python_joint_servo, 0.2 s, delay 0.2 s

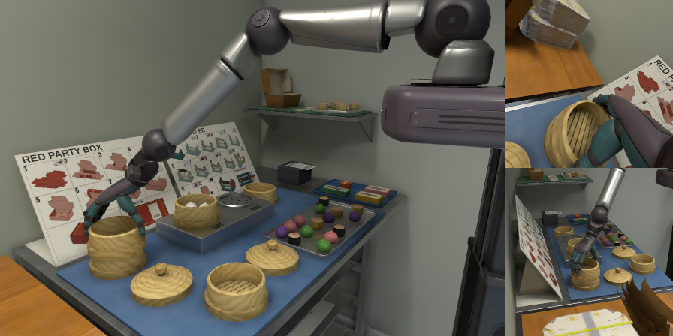R joints 6 89 28 54 -66 9 28, 730 135 104, 0 0 -100, 93 36 0, 96, tips 16 -17 120, 21 113 120, 4 112 122, -13 108 121, -28 104 102. Torso joints 922. Base. Camera 145 738 471, 35 -90 -26, -93 -36 1
arm.servo_j([0.097, 1.561, 0.489, 0.946, -1.147, 0.151, 0.496])
arm.gripper.move(0.096)
arm.move_thumb(0.016, -0.017, 0.120)
arm.move_index(0.021, 0.113, 0.120)
arm.move_middle(0.004, 0.112, 0.122)
arm.move_ring(-0.013, 0.108, 0.121)
arm.move_little(-0.028, 0.104, 0.102)
torso.move(0.922)
base.move(0.000, 0.000, 0.000)

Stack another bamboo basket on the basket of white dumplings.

arm.servo_j([0.071, 1.337, 0.286, 1.173, -1.152, 0.059, 0.756])
arm.move_thumb(0.013, -0.010, 0.122)
arm.move_index(0.021, 0.104, 0.123)
arm.move_middle(0.004, 0.105, 0.123)
arm.move_ring(-0.012, 0.104, 0.122)
torso.move(0.920)
